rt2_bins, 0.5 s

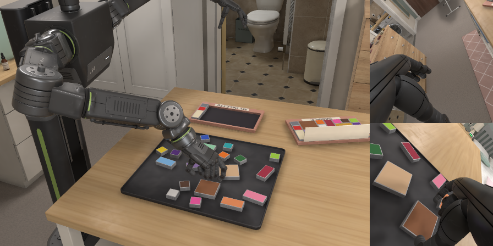R 560 -357 895, -1 0 -100, 99 -12 -1, 40, tips 12 3 97, 12 75 98, 5 37 62, -9 34 55, -18 33 50. L 538 359 1092, 0 0 -100, -98 -20 0, 81, tips 13 10 103, 18 -89 104, 3 -90 105, -11 -90 102, -24 -88 86. Base. Camera 704 -1089 1496, -22 83 -50, 97 23 -5

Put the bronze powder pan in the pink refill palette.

0 129 128 127 127 127 128 126 128 128 128 128 128 128 128 128 128 128 128 128 128 128 128 128 128 128 128 128 128 0 128 128 128 128 128 128 128 128 128 128 128 128 128 128 128 128 128 128
